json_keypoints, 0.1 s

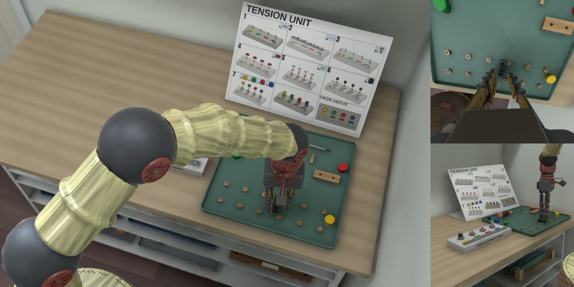R 569 -171 51, 0 1 -100, 51 -86 0, 29. Camera 35 -401 1153, 44 35 -83, 60 -80 -3
{"arm": {"points": [568.2, -171.2, 170.7, 556.3, -149.6, 50.8, 581.0, -191.7, 50.7]}}

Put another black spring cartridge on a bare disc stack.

{"arm": {"points": [568.4, -170.5, 170.3, 556.6, -149.1, 50.3, 581.3, -191.2, 50.3]}}
